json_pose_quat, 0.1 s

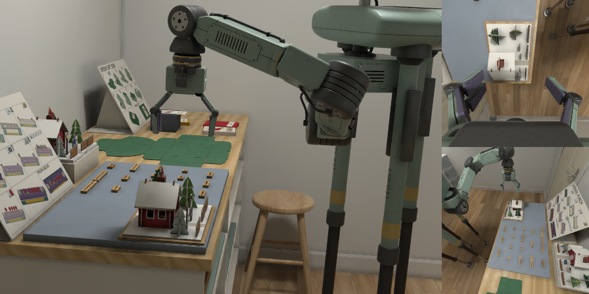R 626 77 239, 0 -1 -100, -93 38 -1, 110. Base. Camera 958 1400 516, -30 -93 -22, -96 29 5
{"arm": {"position": [0.626, 0.077, 0.239], "rotation": [0.003, 0.559, -0.829, 0.006], "gripper": 0.110}, "base": [0.000, 0.000, 0.000]}

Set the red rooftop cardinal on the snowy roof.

{"done": true}
